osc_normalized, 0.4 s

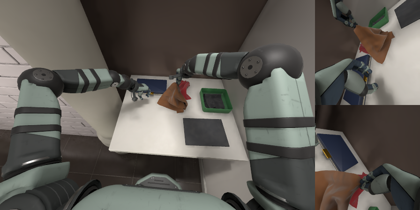R 652 -74 177, -1 0 -100, 99 17 -1, 0, tips 12 33 105, 20 40 105, 5 41 106, -8 36 47. L 595 124 91, 0 -1 -100, -69 72 0, 27, tips 13 -20 104, 20 -59 105, 5 -59 105, -8 -33 56. Base. Head 5 54. Camera 129 7 670, 58 5 -82, 8 -100 0

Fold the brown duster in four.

[0.001, -0.004, 0.008, 0.000, 0.000, 0.000, 1.00, 0.000, 0.000, 0.000, 0.000, 0.000, 0.000, 0.000, 0.000, 0.000, 0.000, 0.000, 0.000, 0.000, 0.000, 0.000, 0.000, 0.000, 0.000, 0.34, 0.000, 0.000, 0.000, 0.000, 0.000, 0.000, 0.000, 0.000, 0.000, 0.000, 0.000, 0.000, 0.000, 0.000, 0.000, 0.000, 0.000]
